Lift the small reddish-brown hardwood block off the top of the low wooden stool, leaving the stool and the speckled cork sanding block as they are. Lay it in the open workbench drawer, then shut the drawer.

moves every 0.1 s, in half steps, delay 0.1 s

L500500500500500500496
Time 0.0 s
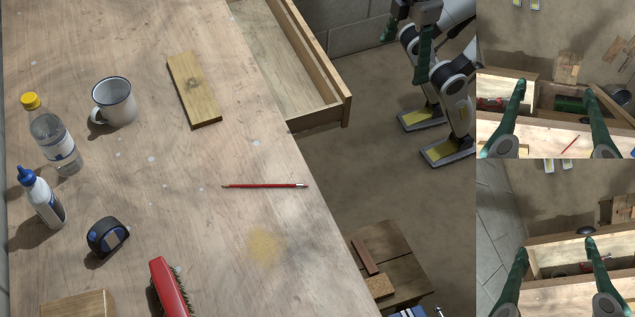C553 R527685574500600500530500405124e543595644 L569684447500600500530500405124e638597433

L499516494500506500500
L497542488500516500489
L497568480500526500500
L497584475500532500494
L495590474500536500500e491536488
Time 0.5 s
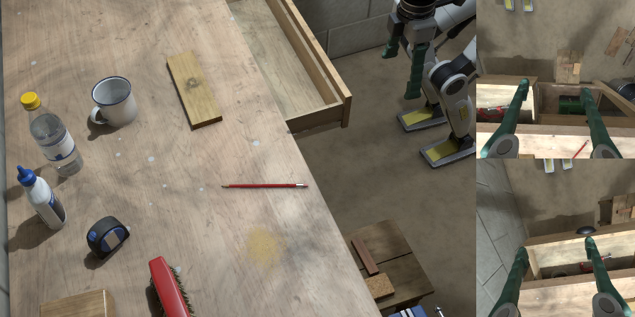C553 R527685574500600500530500405124e543595644 L569695444500600500516500401110e637602431

L495590474499536502493e489534492
L495590474500536503500e490542490
L495592474500536503493e490558487
L495592471499536502500e488558489
L495592471499536502494e490558490
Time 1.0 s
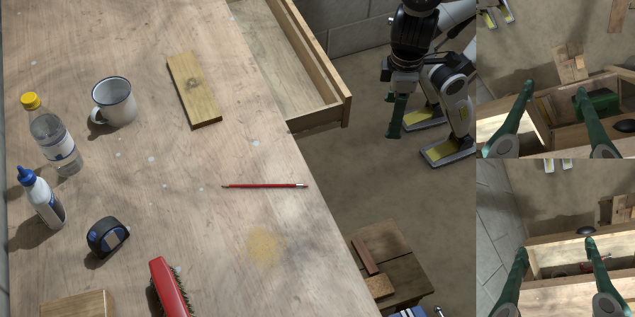C553 R527685574500600500530500405124e543595644 L567721437501600500481500402093e634614428

L495590474499536502500e489558492
L495590474499536502493e488562496
L495592474499536502500e486560499
L495594474502536501494
L492590474500536503500e484556505
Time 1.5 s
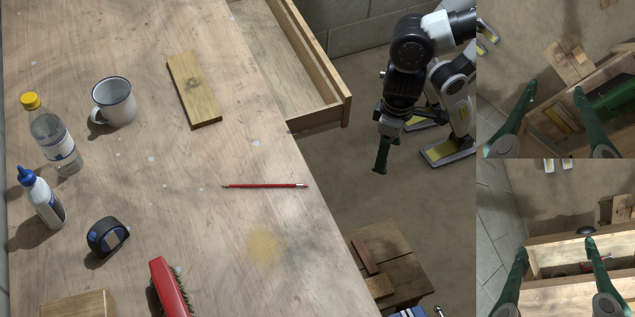C553 R527685574500600500530500405124e543595644 L566744430501600500451500413080e629630428

L495590474499536502493e484562508
L495592474499536502500e479558514
L495592474499536502494e475554519
L494592475499536502500e476564522
L495592474499536502493e481572525
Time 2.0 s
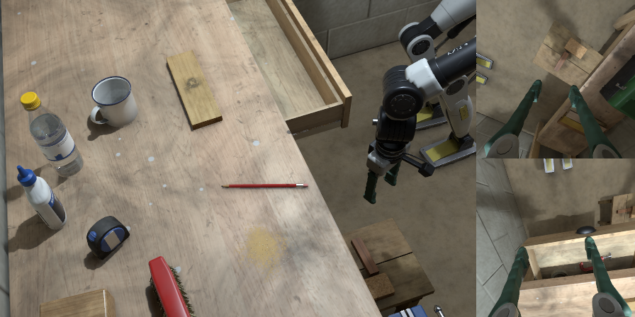C553 R527685574500600500530500405124e543595644 L565772422501600500422501438061e622646432

L495590474499534502500e476572532
L492588474499534502500e474576543
L494574478499530502500e478572541
L497552485499522502500e485552533
L496530492499512502500
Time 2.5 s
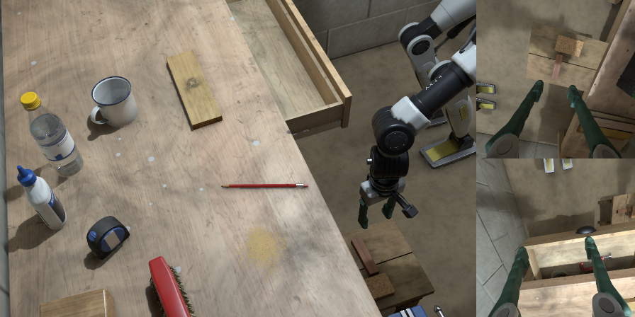C553 R527685574500600500530500405124e543595644 L564793415501600501407501463054e614667442

L498512496499504502497
L498502499499500502500
hold
hold
hold
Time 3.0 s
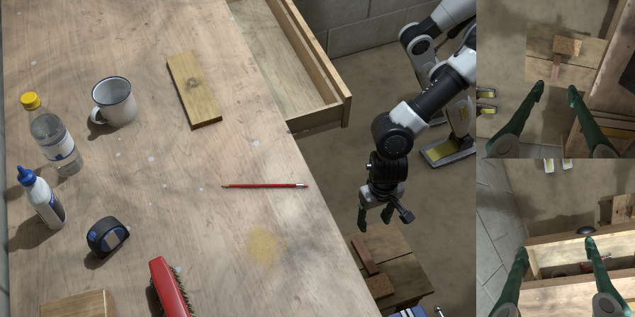C553 R527685574500600500530500405124e543595644 L563797414500600500405500468051e613671445

R500502500 L500500500
R500510500e490524500 L502510501e503514500
R500524500e484542501 L503526500e504532498
R497538500e487546500 L503540500e504548498
R498548499e488546499 L500548500e500556503
R500548500e490542500 L502548501e498554503
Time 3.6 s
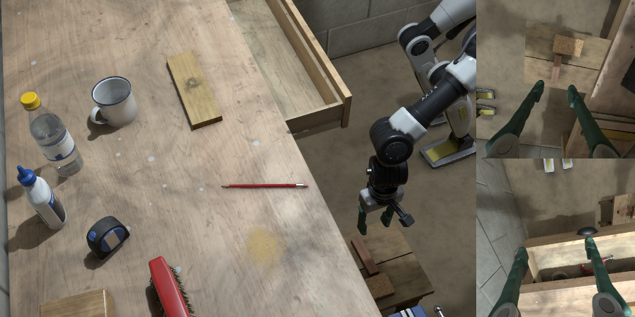C553 R527690574500600500530500405124e540603644 L563803414500600500405500468051e614678445

R500538500e493536500 L500538500500500500500e500542497
R500532500e494532501 L500532500e503536490
R500534500501500498500e493536500 L500536500e503538490
R500536500e493536500 L500536500e503538490
R500534500e493534502 L500534500e505536486
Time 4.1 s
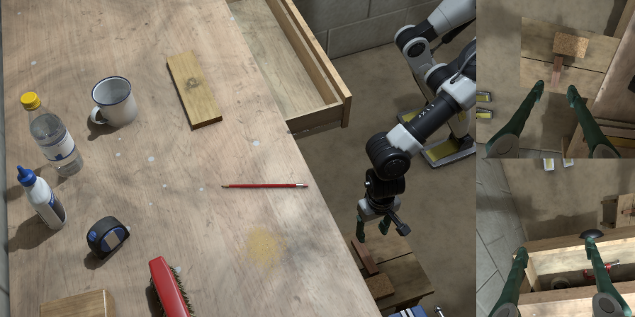C553 R527701574500600500530500405124e537613644 L564814414500600500405500468051e614690444

R500532500e493532502 L500532500e507536485
R500532500e493534502 L500534500e505538486
R500534500e492534504 L500534500e505538486
R500532500e492534504 L498532499e508538483
R500532500e492534504 L498532499e509540482
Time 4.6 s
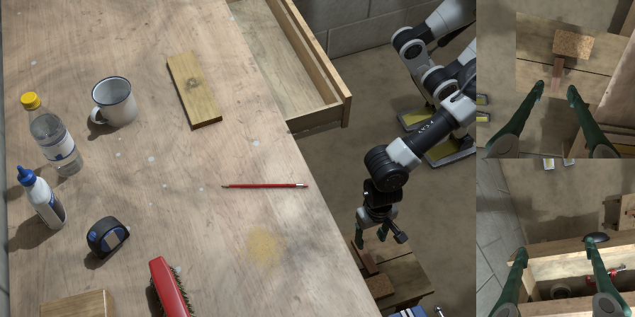C553 R527711574501600500530500405124e535623644 L564824414501600500405501468051e616700440

R500532500e492534504 L497532500e512542481
R500522500499500502500e495530504 L498522499e519540475
R500508500e499514504 L497508500e515524484
Le508510496
hold
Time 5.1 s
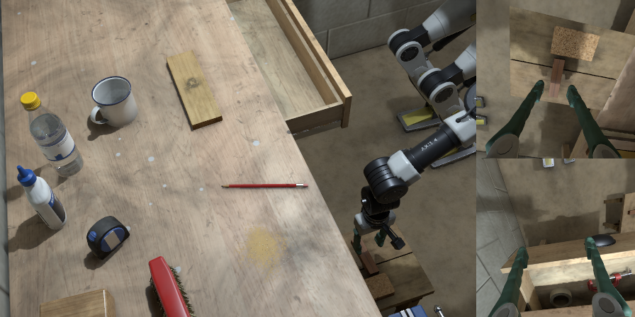C553 R527717574500600500530500405124e534631645 L563830414500600500405500468051e619710435

hold
hold
L499528502490500497500
L500554503481500495500
L500568503485500496500
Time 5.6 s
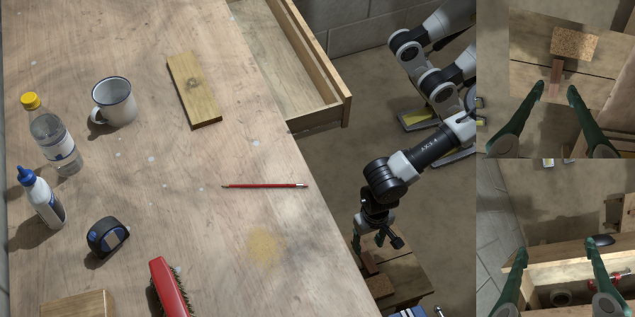C553 R527717574500600500530500405124e534630645 L563832414501600497405500468051e618712437

R500500500 L502568497494500498500
L501558496
L500542497
L498522499
hold
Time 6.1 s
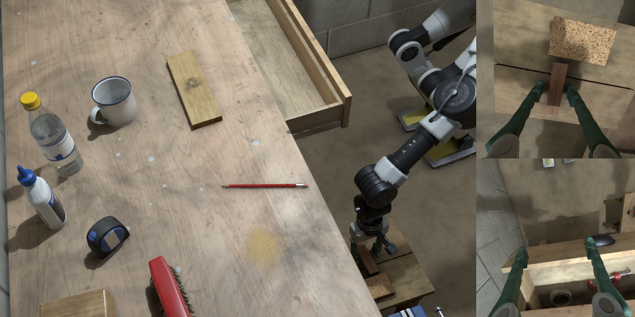C553 R527717574500600500530500405124e534630645 L563848414503600491405500468051e609723452

hold
L501500498500500500460
L500500500500500500460
L500500500500500500460
L500500500500500500460
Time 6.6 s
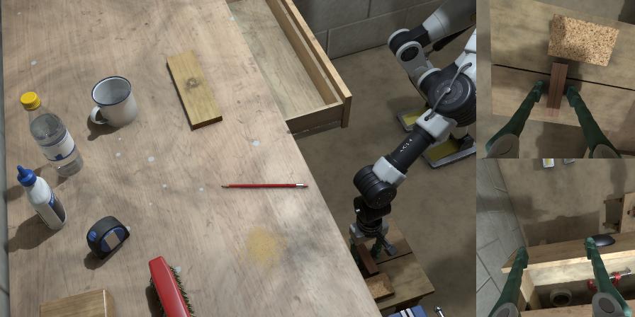C553 R527717574500600500530500405124e534630645 L563849414503600491405500468050e608724453

L500500500500500500460
hold
hold
hold
L502498501
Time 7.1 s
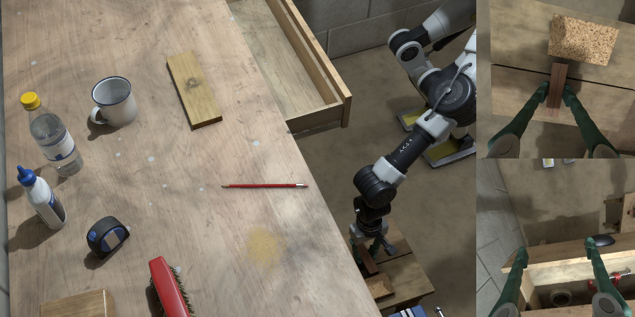C553 R527717574500600500530500405124e534630645 L563849414503600491405500468028e608724453

L502480501
L501458498
L501438498
L502422501
L500414500
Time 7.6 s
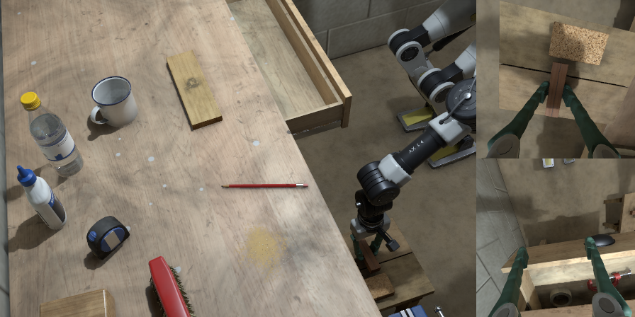C553 R527717574500600500530500405124e534630645 L563841414503599490405499468028e615718442

L500426500
L500446500
L499474502
L500492500
hold
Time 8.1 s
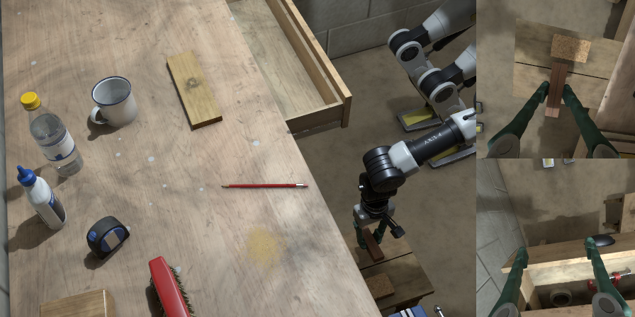C553 R527717574500600500530500405124e534630645 L563824414503600491405500468028e622708433

hold
R500500500 L496474505
L493446510
L492420511
L491406516
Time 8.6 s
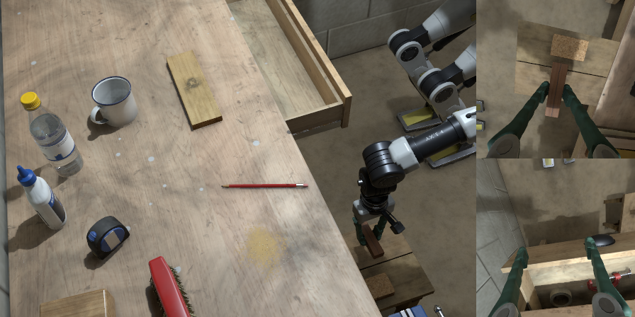C553 R527717574500600500530500405124e534630645 L563818415503600491405499468028e623705431

L489400517e502446481
L488398516e492430484
L489396514e488420486
L491398516e487418490
L491398516e486416495
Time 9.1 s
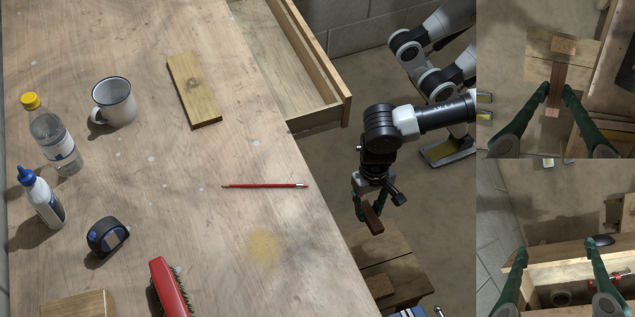C553 R527717574500600500530500405124e534630645 L559791419502600490405499468028e625689425

L488398516e486414499
L489398517500502497500e488414503
L489396517e488410509
L488396516e489410514
L488398516e488410519
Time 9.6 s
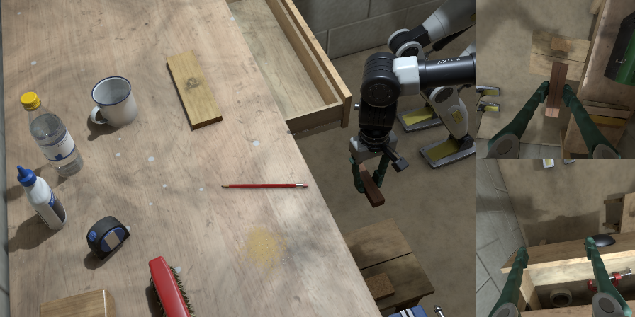C553 R527717574500600500530500405124e534630645 L557762424503599490405499469028e622665425

L488400519e489408524
L485398519e490408530
L482402527e486424532
L475408536e479434537
L466418547e469438547
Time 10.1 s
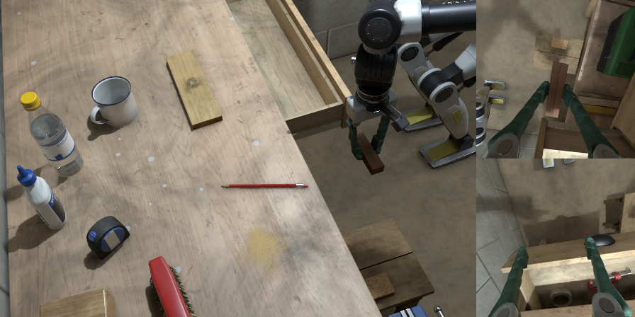C553 R527717574500600500530500405124e534630645 L553737428503599490405499469028e620641431

L458428558e463442555
L452444569e451454561
L446460577500502500500e446464564
L443476582e447468570
L441488584e445480569
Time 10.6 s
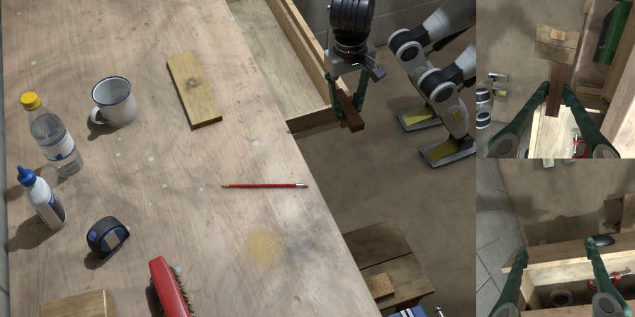C553 R527717574500600500530500405124e534630645 L541717446503599490405500469028e608627446

L440498585e442494569
L441504584
L441508584
L441512584e447510576
L449530574e454514570
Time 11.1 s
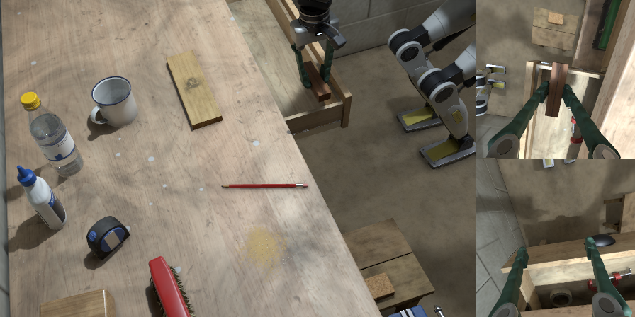C553 R527717574500600500530500405124e534630645 L524716469504599490405500469028e592626466

L460550560e462526549
L476570535
L487580513
L496584505502502501500
L499582502
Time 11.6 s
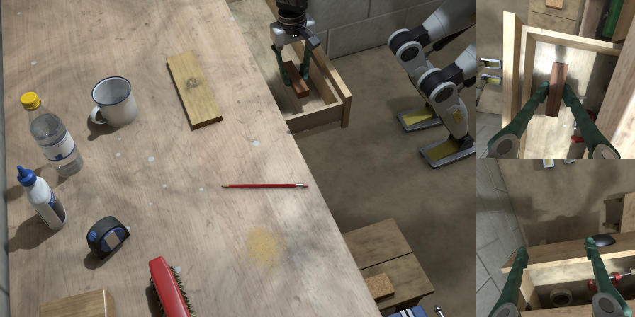C553 R527717574500600500530500405124e534630645 L515731483503599490405500469028e582635477

L500566500
L501546498
L500526500
L500516500500500500524
L500506500
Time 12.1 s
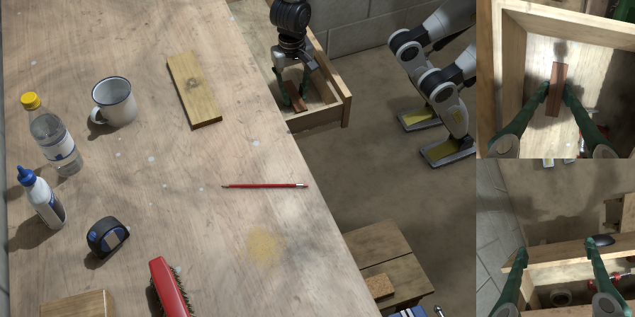C553 R527717574500600500530500405124e534630645 L515747483503599491405500470028e580644475

hold
hold
hold
L500500500
hold
hold
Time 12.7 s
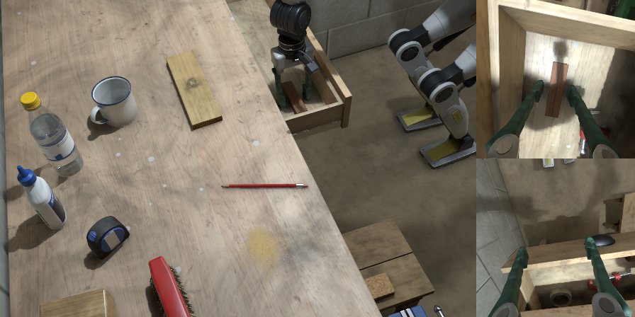C553 R527717574500600500530500405124e534630645 L515748483503599490405500470052e579645475

L500466500
L500428500
L500404500499500504500
L503398502500500510500
L521404509499500514500
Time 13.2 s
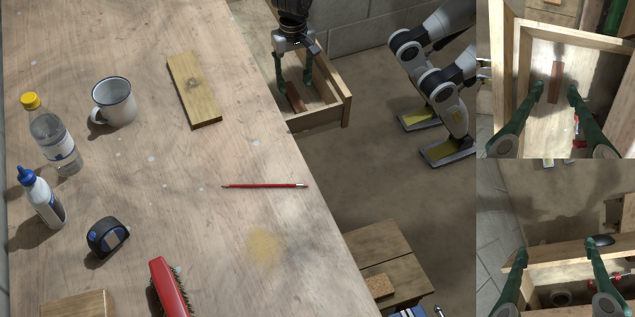C553 R527717574500600500530500405124e534630645 L515732483500600490405497470052e582637475

L544422518498500516500
L563454526498502516500
L575482530500502513500
L583498533502500511500
L589502535500500510500
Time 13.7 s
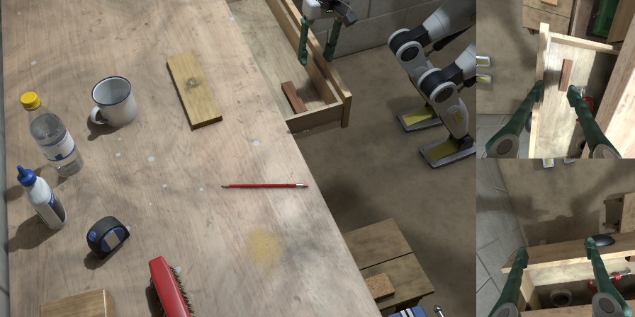C553 R527717574500600500530500405124e534630645 L528717489486598489406483471052e598625460

L592512538499500512500e539494462
L589528538499500514500e530498470
L573556533501502516500e509518479
L545584524501502516500e483540487
L522600514499500514500e462552501
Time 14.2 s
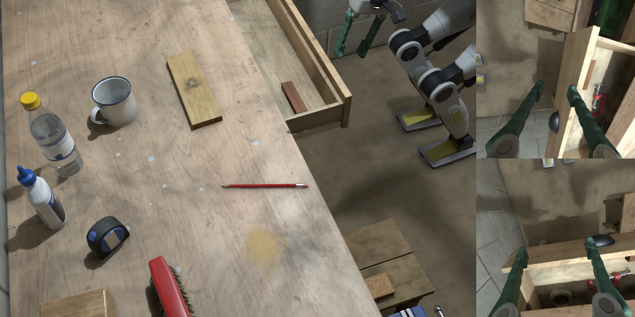C553 R527717574500600500530500405124e534630645 L552726499470594487410467472052e607625450

L510604510500500513500e454564508
L496590505500502513500
L482564497500502510500
L473536492500500507500
L470514493e496526492
